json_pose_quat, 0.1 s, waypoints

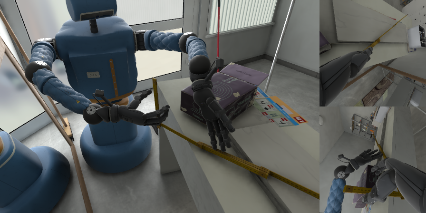R 714 191 873, -40 89 22, 84 45 -32, 77, tips 17 0 124, 28 94 125, 6 94 125, -17 95 121. L 908 283 878, 74 -64 -23, -27 -59 76, 27, tips 58 -103 74, 33 -140 100, 6 -152 101, -22 -145 97. Camera 1303 61 1264, -80 19 -57, 25 97 -2
{"right": {"position": [0.714, 0.191, 0.873], "rotation": [0.715, -0.423, -0.462, -0.311], "gripper": 0.077, "thumb": [0.017, 0.000, 0.124], "index": [0.028, 0.094, 0.125], "middle": [0.006, 0.094, 0.125], "ring": [-0.017, 0.095, 0.121]}, "left": {"position": [0.908, 0.283, 0.878], "rotation": [0.449, 0.779, 0.074, 0.431], "gripper": 0.027, "thumb": [0.058, -0.103, 0.074], "index": [0.033, -0.140, 0.100], "middle": [0.006, -0.152, 0.101], "ring": [-0.022, -0.145, 0.097]}}

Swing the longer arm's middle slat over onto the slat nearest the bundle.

{"right": {"position": [0.715, 0.181, 0.870], "rotation": [0.715, -0.422, -0.465, -0.307], "gripper": 0.078, "ring": [-0.017, 0.094, 0.121]}, "left": {"position": [0.908, 0.284, 0.875], "rotation": [0.454, 0.779, 0.077, 0.426], "gripper": 0.026, "thumb": [0.057, -0.103, 0.074], "index": [0.034, -0.142, 0.097], "middle": [0.006, -0.153, 0.101], "ring": [-0.022, -0.148, 0.092]}}
